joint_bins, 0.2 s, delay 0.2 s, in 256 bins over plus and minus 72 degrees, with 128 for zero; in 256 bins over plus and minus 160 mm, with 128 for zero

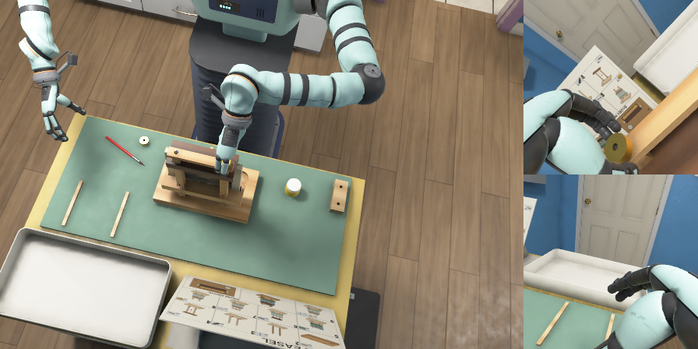R joints 37 97 -50 109 108 -16 37, 493 -352 221, 19 59 -79, 98 -15 13, 79, tips 13 -7 104, 20 85 105, 5 85 105. L joints 92 45 -65 98 96 -105 106, 542 64 319, -1 0 -100, -100 -2 1, 35, tips 13 -16 104, 20 -63 105, 6 -63 106. Torso joints 301. Base. Camera 999 161 1312, -41 -1 -91, -21 97 9

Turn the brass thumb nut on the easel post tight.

128 128 128 128 127 128 129 253 128 128 128 128 128 128 128 128 128 140 119 112 113 151 117 162 91 128 123 129 128 132 128 128 133 128 128 128 128 128
